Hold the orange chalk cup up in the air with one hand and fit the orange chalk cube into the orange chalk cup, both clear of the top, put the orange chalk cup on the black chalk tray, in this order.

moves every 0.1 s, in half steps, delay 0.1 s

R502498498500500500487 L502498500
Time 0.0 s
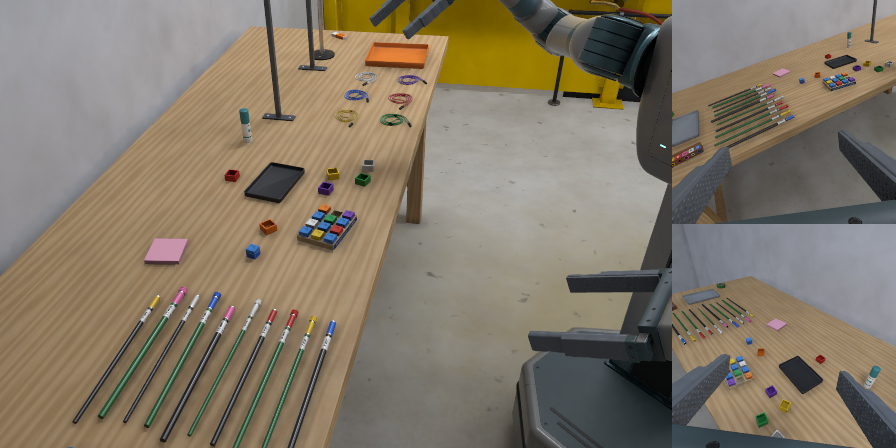C537 R524630604425547454452508587128e637653651 L564653398426544550559507581128e680675360

R497504493500498500500
R489516482502494498476
R475534462505490497500
R461556441509484496488
R450572425511480496500e441496500
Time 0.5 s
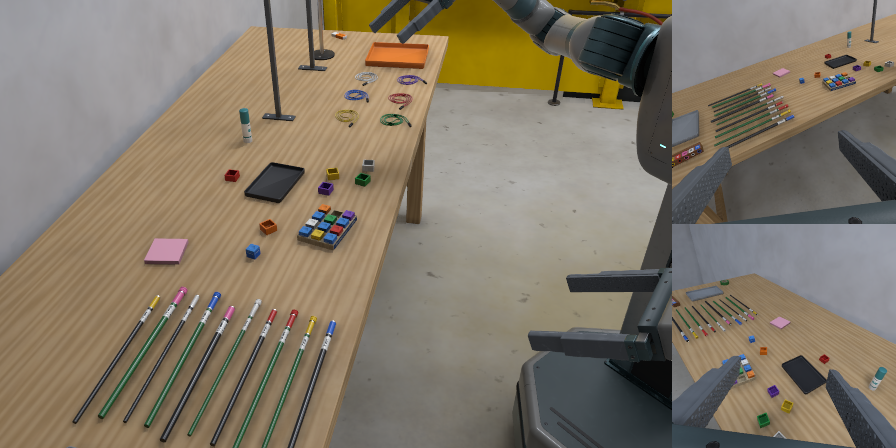C537 R522633600427548452449508586091e636653651 L564653398426545550559507581128e680675360

R444582415511476494487e431496500
R441588410511476494500e423492499 L504498499
R441590410511474494488e417484497
R441594410514474493500e413480497 L504498499
R443594411514474493487e409476494
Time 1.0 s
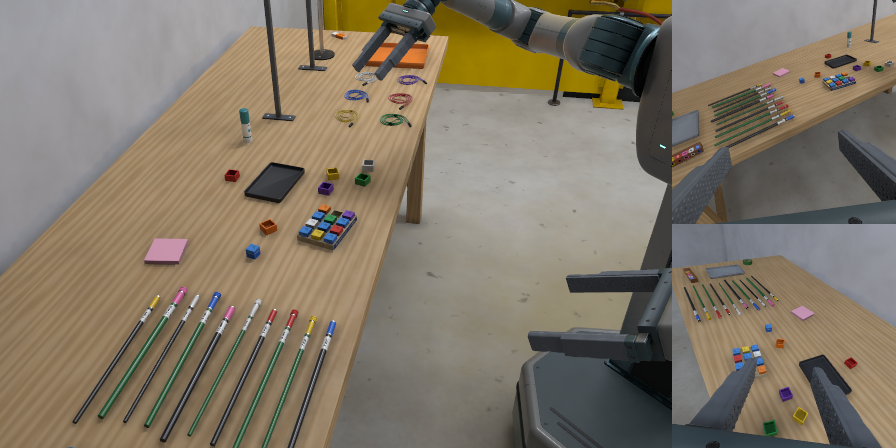C537 R509650584437555445436504577065e623652651 L564653398426545550559507581128e680675360

R442596413514476493500e408472492
R444596413513476495488e405468487
R446598416513476495500e400466482
R446600416513474495500e395464477
R449604418514474493500e391460472
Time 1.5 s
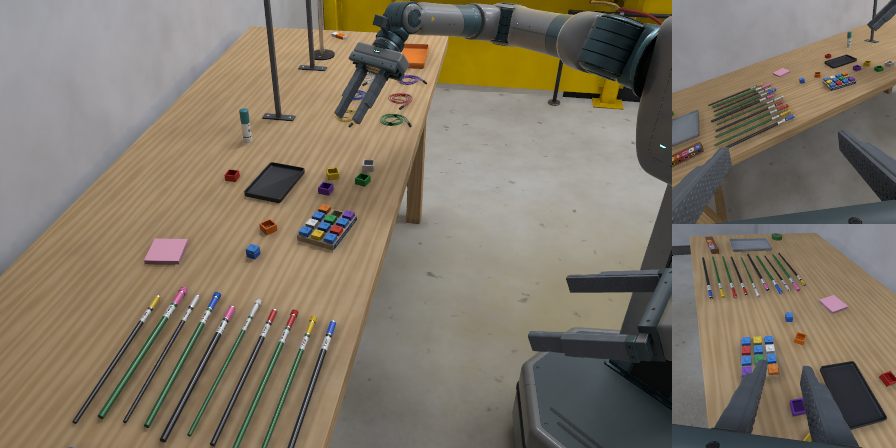C537 R497669566450563440424501565040e605646649 L564653398426545550559507581128e681675360

R451606421514474493500e389458465
R456608426513476495500
R459608432511476494500
R468598445511480496500
R478582459509484496500e417446459
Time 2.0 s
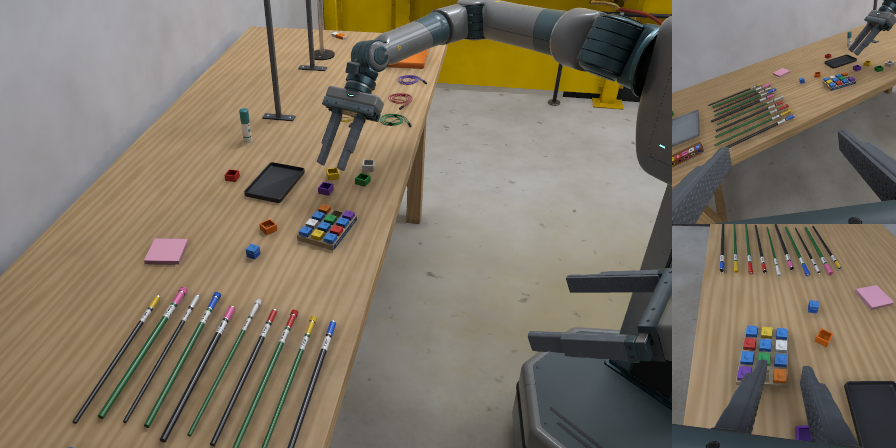C537 R488691551465570438413500550040e583638643 L564653398426545550559507581128e681675360

R489554475507490497500e443458470
R497530487
hold
hold
hold
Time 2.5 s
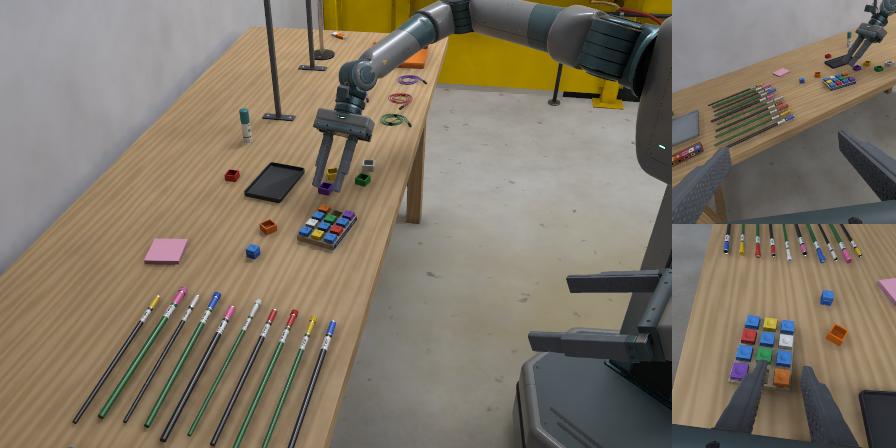C537 R485700547469573439411500545040e573631637 L564653398426545550559507581128e681675360

hold
hold
hold
R504496499
R504494499
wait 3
R499508494
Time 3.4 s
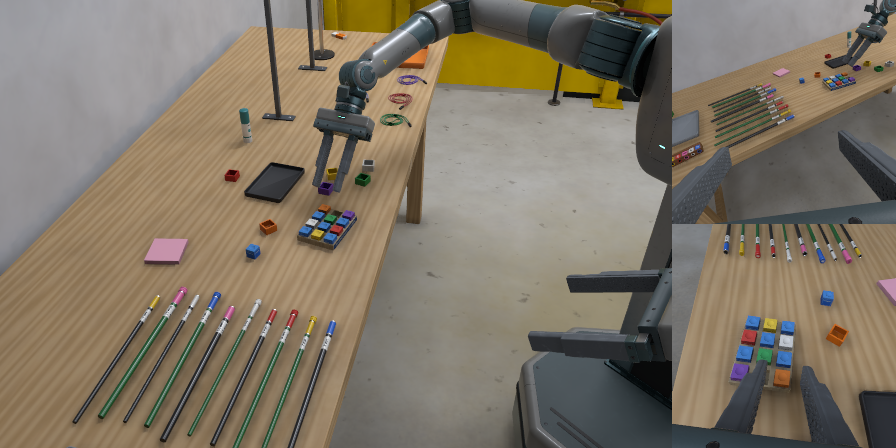C537 R485700547469573439411500545040e573631637 L564653398426545550559507581128e681675360

R497522487
R493542482
R492552480
R493548482
R497538487500500502500
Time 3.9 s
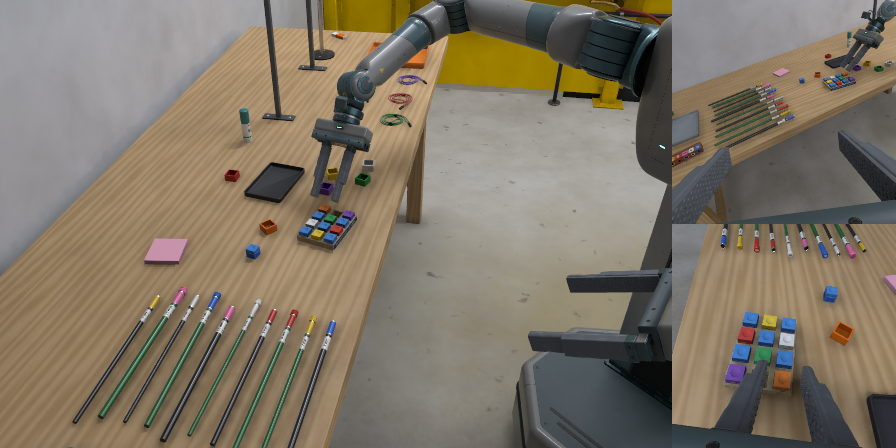C537 R484707544470573439411500545040e569630635 L564653398426545550559507581128e681675360

R499522494
hold
hold
R502498498500500500470
hold
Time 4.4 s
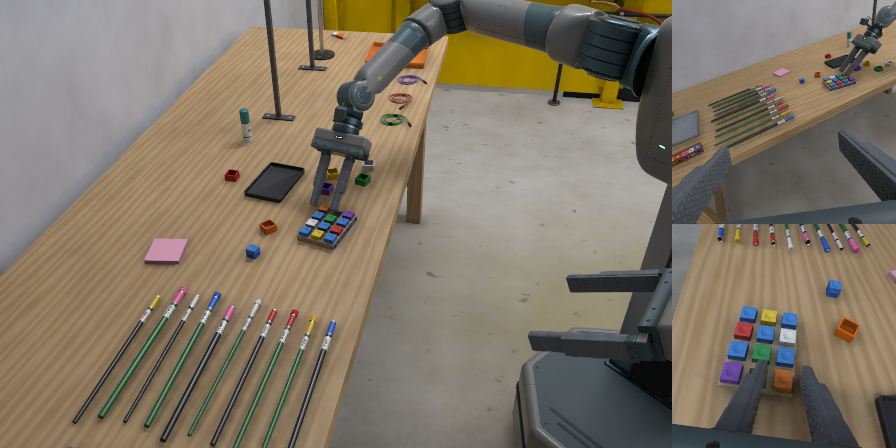C537 R483711543469572438411500545033e566629633 L564653398426545550559507581128e681675360

hold
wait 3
R502484500
R502472498e501494504
R503450495e505492507
R507438483
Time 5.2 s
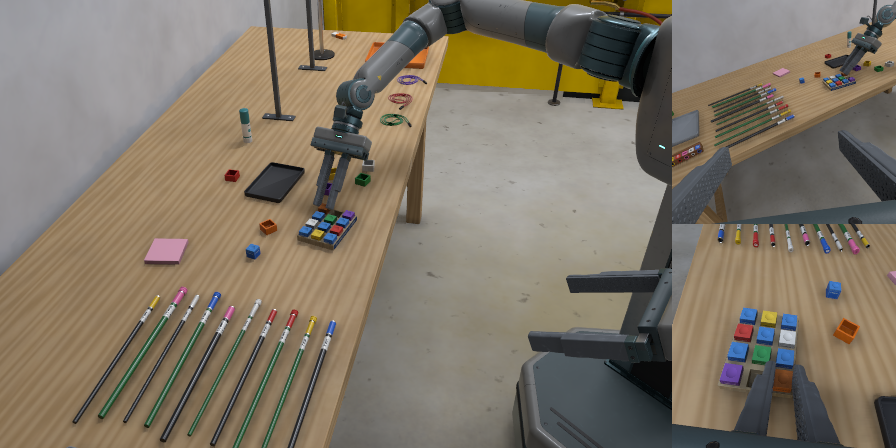C537 R483709543469572438411500545021e567628633 L564653398426545550559507581128e681675360

R514442450500504500500
R521454415500506500500
R528472383500510500500
R531486369500512500500
R534496362500514500500
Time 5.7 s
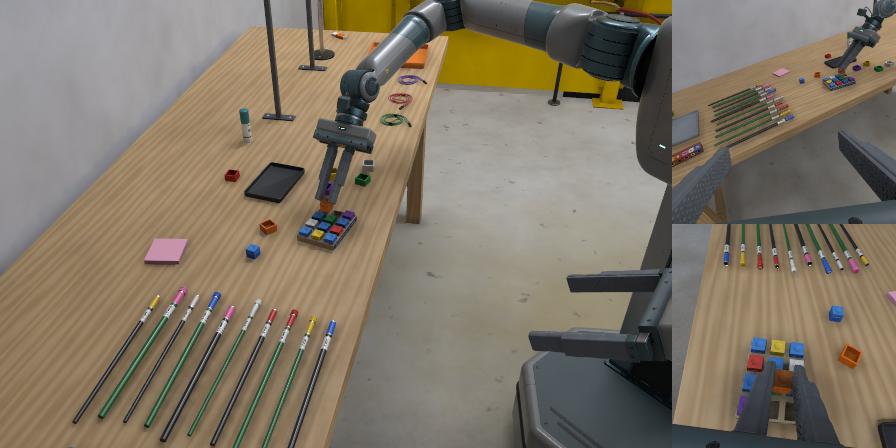C537 R485700532468573440412500547021e564627632 L564653398426545550559507581128e681675360

R535500360498514502500
R535506360498514502500e416488413
R534512362498516502500e414488401
R534520364500516500500
R533524370500514500500
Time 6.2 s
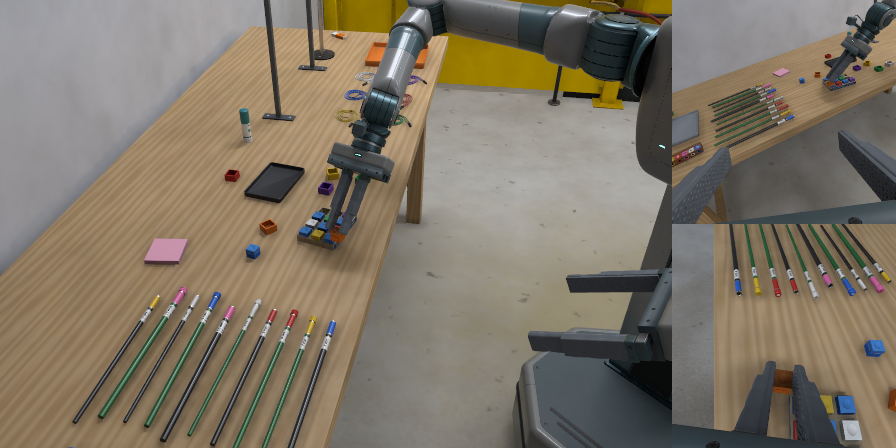C537 R492702503461573443417500556021e546624613 L564653398426545550559507581128e681675360

R526534391500512500500
R523540419
R514540452
R509534477
R506522493
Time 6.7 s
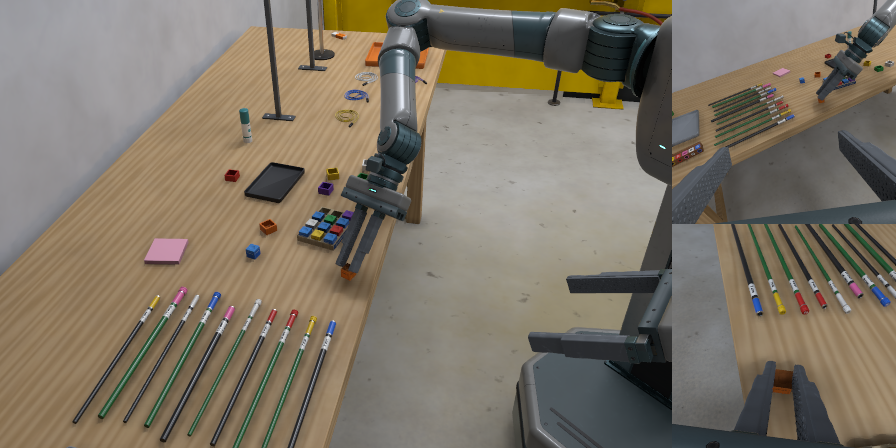C537 R496709485458573446421500561021e537628598 L564653398426545551559506581128e681675360

hold
hold
hold
hold
hold
R502500498500500500517 L496502511500500500492
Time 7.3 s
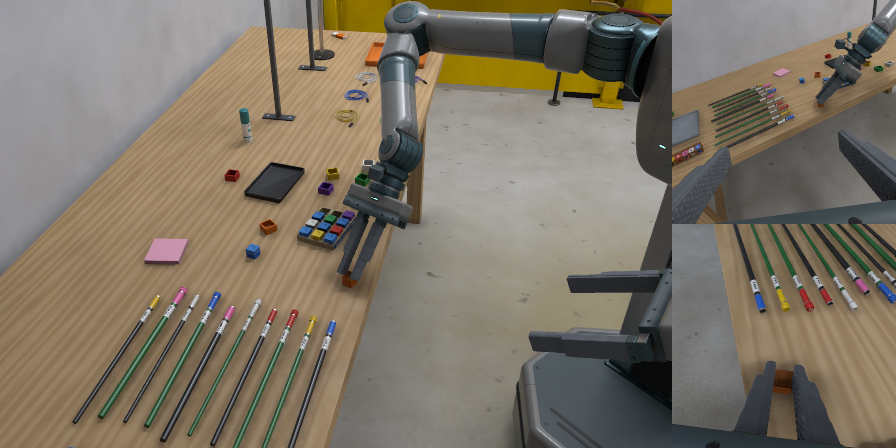C537 R496711484458573446421500561021e537629598 L564653398426545550559507581128e681675360

R502496500500500500518 L487506522498500498483
R504482503 L473512542
R504464509500502500500 L460516557497500495492
R498448520500514502500e506482511 L450522574497500495500
R486442530500528502500e505480513 L444524583497500493491
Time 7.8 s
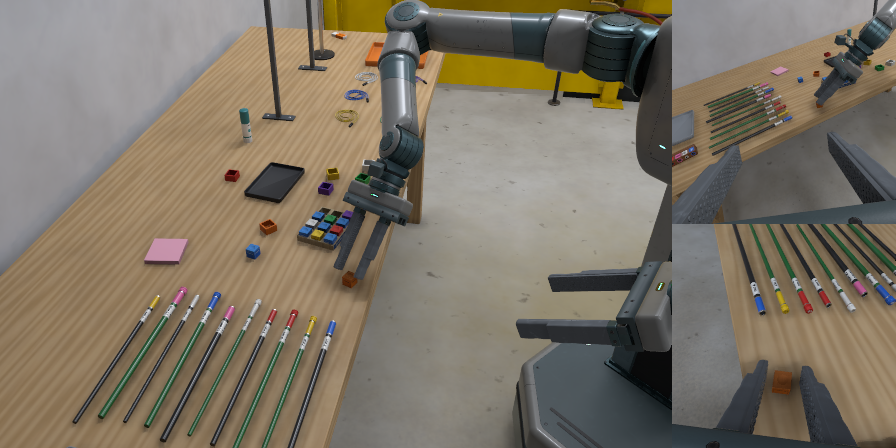C537 R496708485457573447422500563039e537627600 L558655406427547550559506580103e674676362

R474450538500540502500 L441528588497500493500
R466458538500546502503 L439528588495500493492
R461470539500550502500 L439530588495500493500
R459474539500550502500 L439530588495500493492
R459480539500552502500 L439530588495500493500
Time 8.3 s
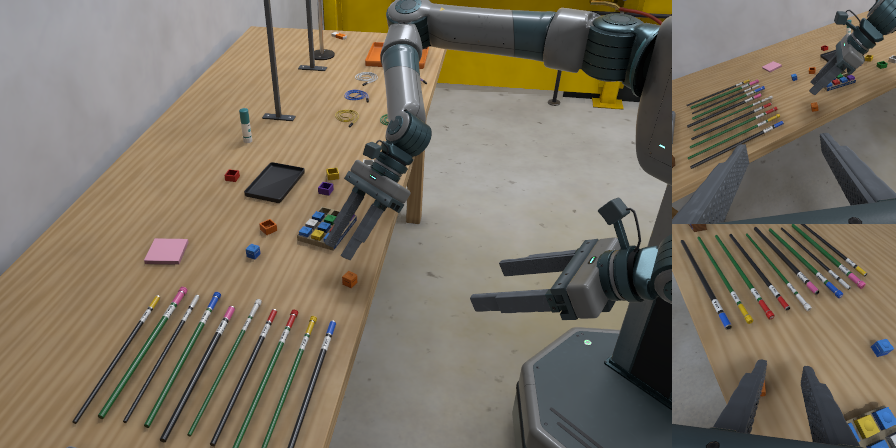C537 R490700493443572462444499583042e537626599 L546661423430552549560505580078e659677370

R458482538502552502500e479496461 L439532590498500491491
R457484540502552502500 L439532588498500491500
R457484540501552504500 L439532588497500493492
R459488541501552504500 L440532586495500493500
R459490541501552504500 L441536588495500493492
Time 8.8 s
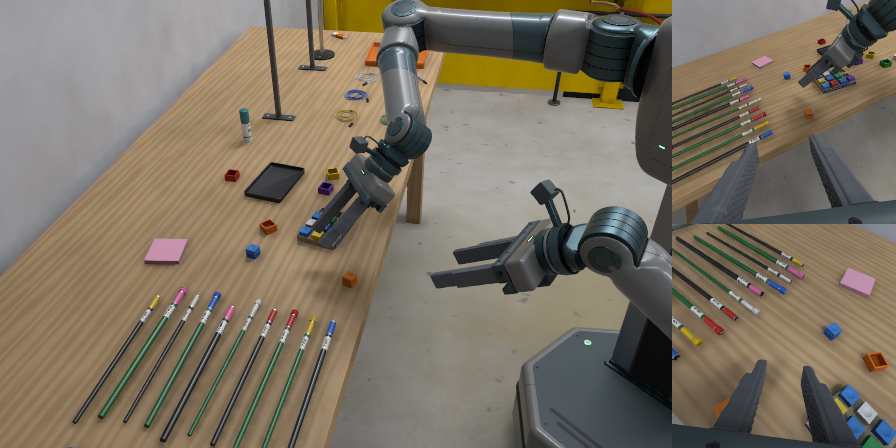C537 R481697501432571484476499597042e534626593 L533668440433557548560503580061e643677380

R459492541500550502500 L441536588495500493500
R459494541500550502503 L440538586495500493491e432502572
R459494541500550502500 L440538584497500493500
R461494541502552502500e480500447 L440542584497500493496
R461496541502552502500e481498445 L441544582497500493500
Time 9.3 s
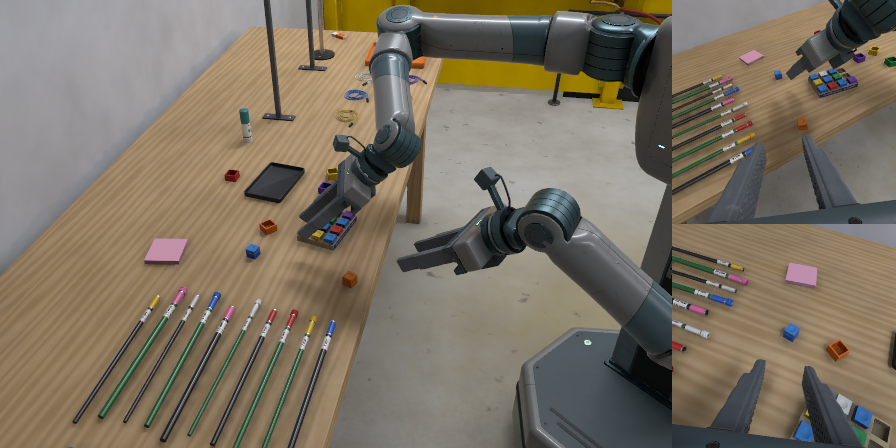C537 R472697509430571508510499599045e531626585 L521676457436561547561502579040e630677393

R463498541502552502500 L443546582495500493500
R463500541502552502500 L443548580495500493500
R463502540501552504500 L443552580495500493500
R465506540501552504500 L444556576495500493500
R466508538499550504500 L446560573495500493500
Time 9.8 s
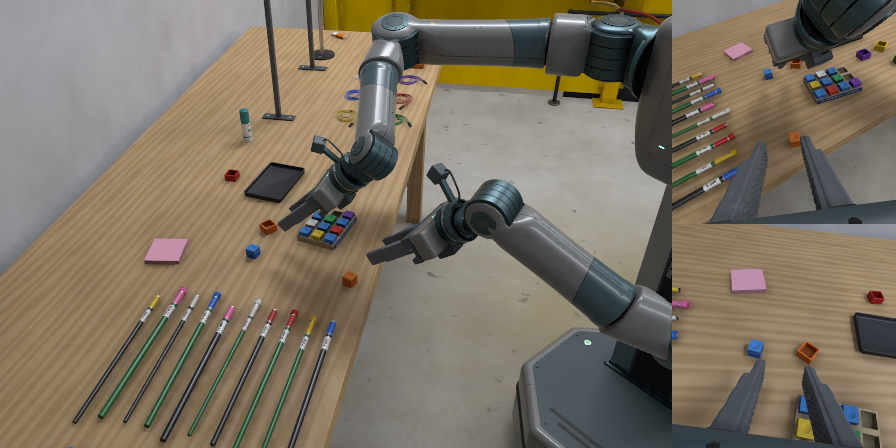C537 R464698517436570532544499590045e527627575 L509687473440566546561501579040e619675408

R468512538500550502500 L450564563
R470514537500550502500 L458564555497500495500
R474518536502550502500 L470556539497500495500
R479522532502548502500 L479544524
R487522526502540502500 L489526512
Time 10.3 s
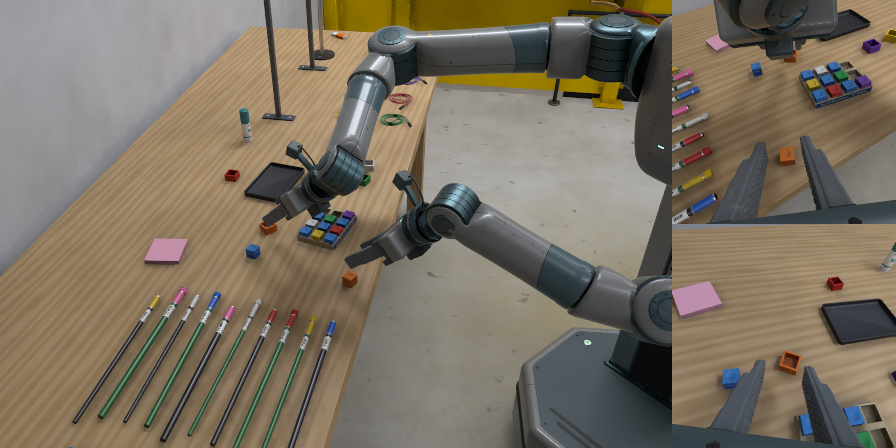C537 R458702524450569552572499570045e525631564 L500699484443569544562500579040e614674420

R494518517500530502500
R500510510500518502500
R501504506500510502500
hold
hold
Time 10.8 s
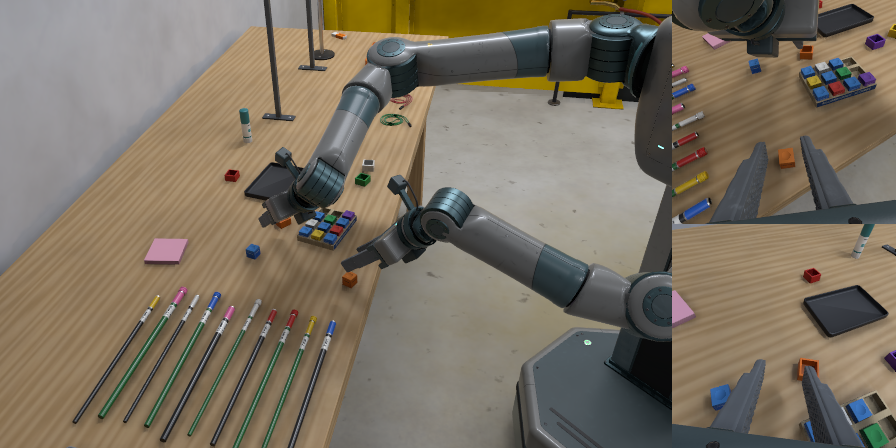C537 R457704527457569559581500559045e525634559 L499701484443570544561500579040e613674421

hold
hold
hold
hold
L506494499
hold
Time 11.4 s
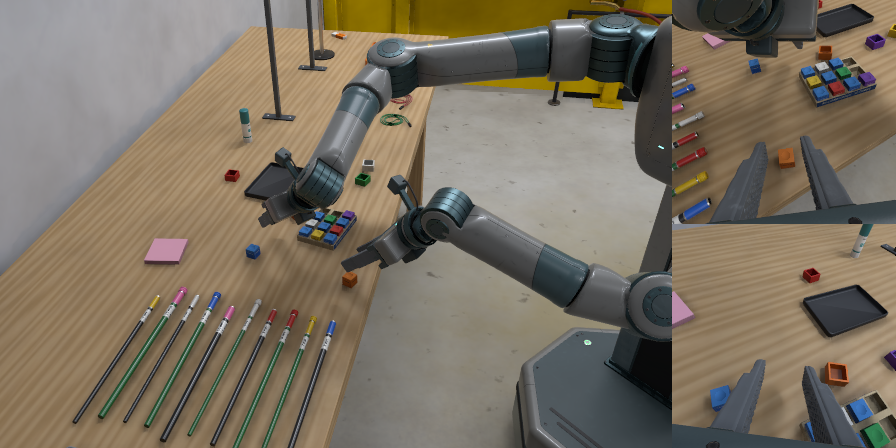C537 R457704527457569559581500559045e525634559 L499701484443570544561500579040e613674421

hold
hold
hold
R513494507498500498500
R523490515493500494500
R543484531487500491500e507480558
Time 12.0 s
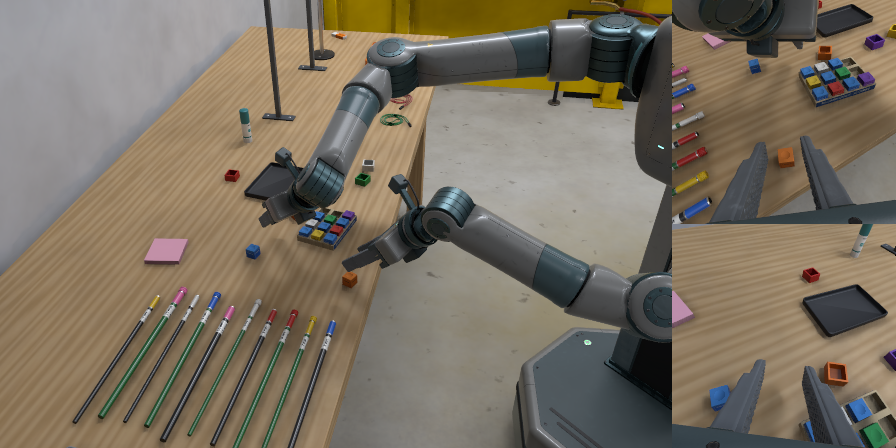C537 R458704527458570558581500559045e525633561 L500700484443570544561500579040e613674421

R558480548480500486500
R570482559477500483500
R573488562475500481500
R559500551481500484500
R540510537484500489500 L502498498
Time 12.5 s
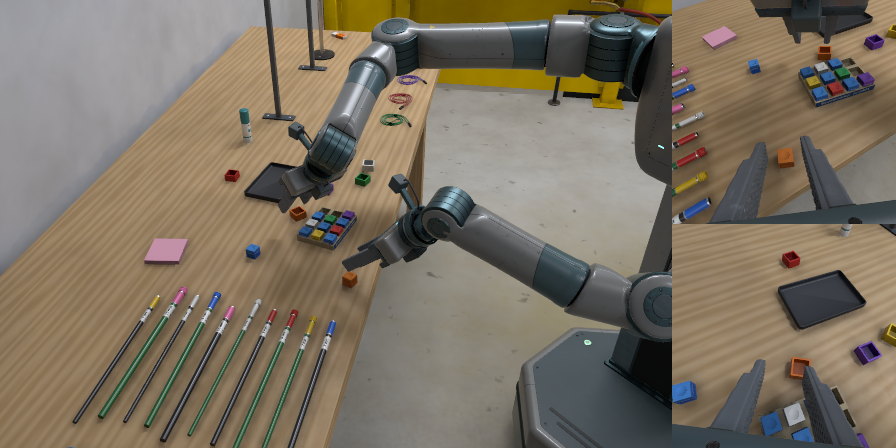C537 R469702538465581547581500559045e529629581 L500700485443570544561500579040e613674421

hold
R510506510
hold
hold
hold
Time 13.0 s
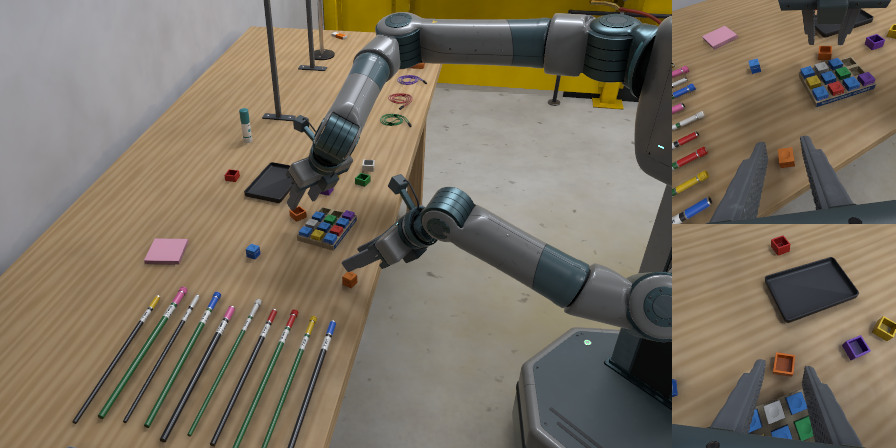C537 R472703540467584544581500559045e531630585 L500700484443570544561500579040e613674421

hold
R502506502 L500502502504500503500
R499516506 L495506505507500507500
R496532509500502498500 L490518508513500517500
R495544513 L486526509518500524500
R495546513 L488538508518498524500
R496542511 L493544505514498519500
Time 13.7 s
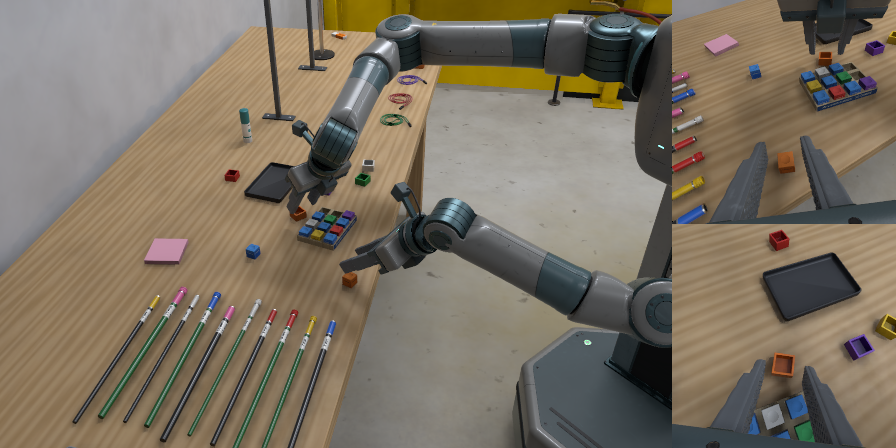C537 R471709542469584544581500558045e531632585 L498703486438562549562500579040e618681421

R498534508 L497542504510498512500
R499524506 L502534502
R500514502 L502520500
hold
hold
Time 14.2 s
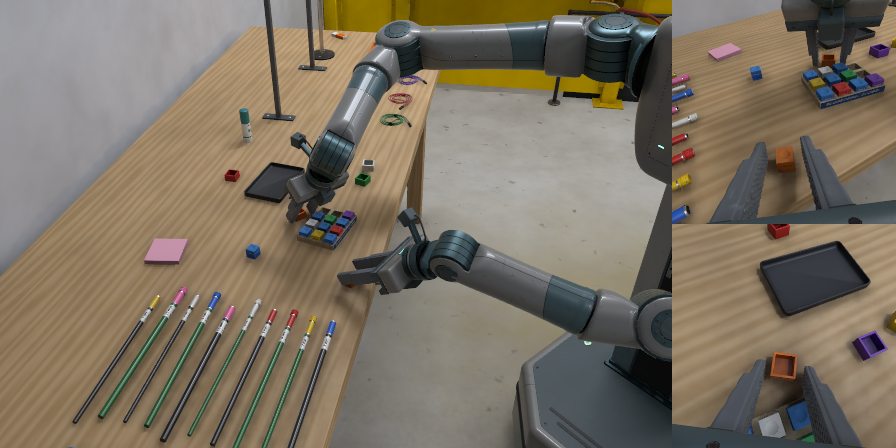C537 R470715543469584544581499558045e531634585 L497711486434554551561500579040e621687423

R502498498500500500472 L502498500500500500470
hold
hold
R504496501
hold
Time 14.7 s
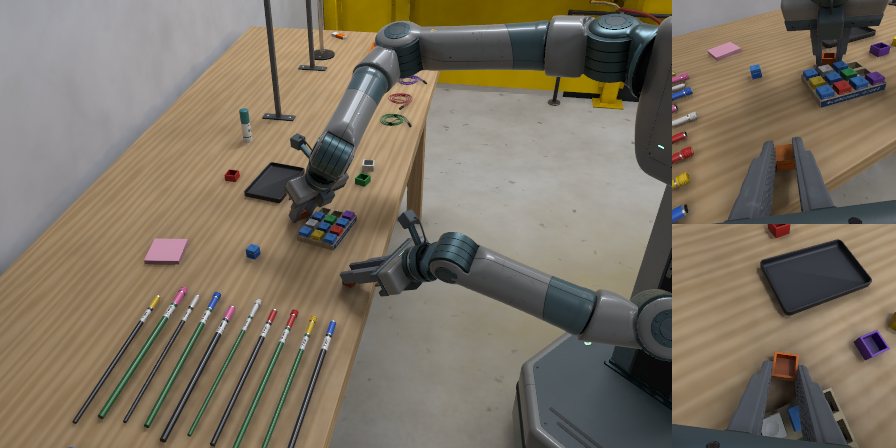C537 R470715543469584544581499558028e531634585 L497711486434555551561500579021e621687423

L504498499
hold
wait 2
R502480498 L502494500
R503464496500496500500 L502492500
R503450484500484500500 L502490500
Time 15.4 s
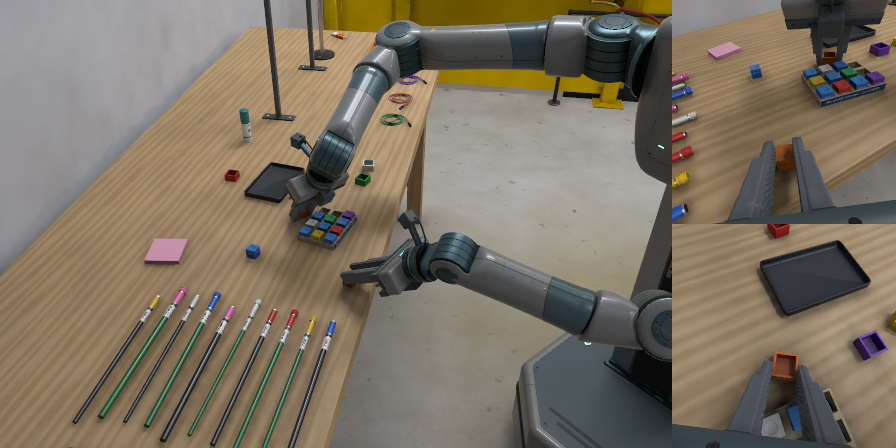C537 R470713543469584544581499559028e531634585 L497711486434555551561500579021e621687423

R505448475500470500500e502474511 L504488501
R505456466500458500500 L504486499e497498505
R505466464500452500500 L504486499
R507474467500450500500 L504488501
R505478464500448500500 L502486500
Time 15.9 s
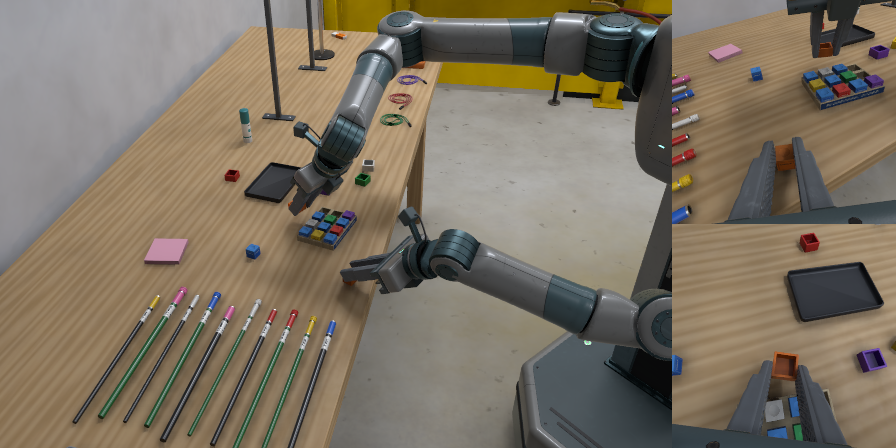C537 R470706538460584536566499575028e532630588 L497709486434555551561500579021e621686423

R507480465500448500500 L502484500
R508482463500448502500 L502482500
R508484463498448502500 L504480501
R508484463498448500500 L504480499
R508484463500448500500 L504478499
